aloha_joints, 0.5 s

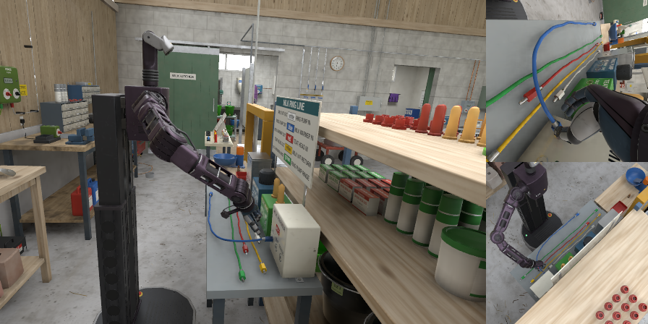R joints 51 69 -86 80 -56 30 56, 477 -364 939, 54 -18 -82, 1 98 -21, 27, tips 13 19 104, 20 60 105, 5 59 105, -8 34 55, -18 33 50. Torso joints 836. Base. Camera 286 -1303 1431, 13 96 -24, 99 -12 6
[0.892, 1.207, -1.493, 1.388, -0.981, 0.521, 0.977, 0.34, 0.013, 0.019, 0.104, 0.020, 0.060, 0.105, 0.005, 0.059, 0.105, -0.008, 0.034, 0.055, -0.018, 0.033, 0.050, 0.836, 0.000, 0.000, 0.000]

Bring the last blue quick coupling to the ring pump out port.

[0.895, 1.300, -1.529, 1.543, -0.912, 0.416, 1.301, 0.34, 0.013, 0.019, 0.104, 0.020, 0.060, 0.105, 0.005, 0.059, 0.105, -0.008, 0.034, 0.055, -0.018, 0.033, 0.049, 0.836, 0.000, 0.000, 0.000]
